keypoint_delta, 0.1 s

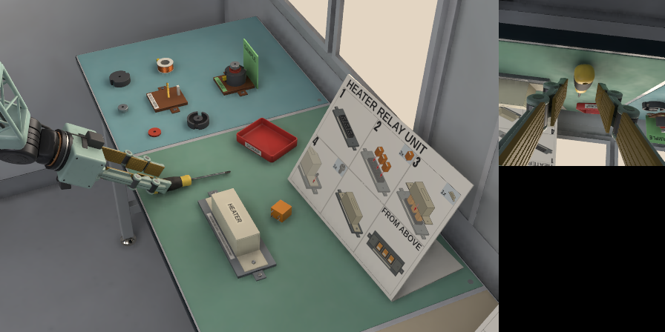R -223 1158 1260, 77 57 28, -34 0 94, 50. Base. Camera 1206, 0 67 75, 100 0 0

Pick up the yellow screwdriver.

R500515499500500502500500502 B500500500
